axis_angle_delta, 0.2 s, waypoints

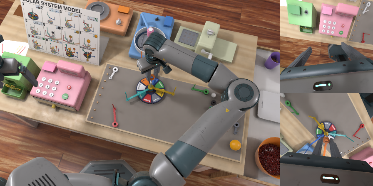R 563 -298 182, -1 0 -100, -42 91 1, 28. L 493 247 304, 0 0 -100, 0 -100 0, 128. Base. Camera 83 -232 1177, 37 -1 -93, -4 -100 -1

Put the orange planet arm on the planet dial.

right position: 0.1 0.0 -0.2; rotation: 0.25 -0.97 0.03 0.3; gripper: 0.0
left position: 0.0 0.0 0.0; rotation: -0.42 -0.90 0.08 0.1
base: 0.0 0.0 0.0
